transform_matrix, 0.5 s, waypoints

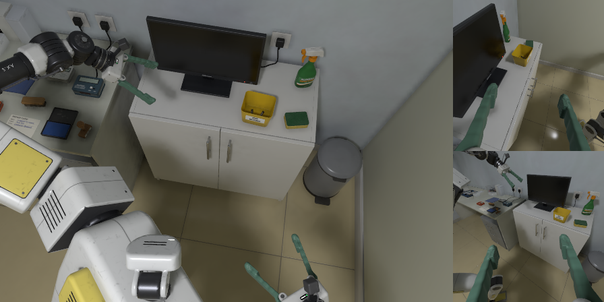R 413 -74 705, 14 89 -44, 99 -10 10, 124. L 436 589 671, 63 -37 -68, -56 -82 -8, 124. Camera 210 -105 1577, 28 34 -90, 82 -58 3
right matrix: -0.040 0.990 0.136 0.413 0.451 -0.103 0.887 -0.074 0.892 0.096 -0.442 0.705; gripper: 0.124
left matrix: 0.532 -0.561 0.634 0.436 -0.429 -0.824 -0.369 0.589 0.730 -0.076 -0.679 0.671; gripper: 0.124

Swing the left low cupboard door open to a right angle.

left matrix: 0.553 -0.513 0.657 0.444 -0.385 -0.856 -0.344 0.577 0.739 -0.063 -0.670 0.642; gripper: 0.116
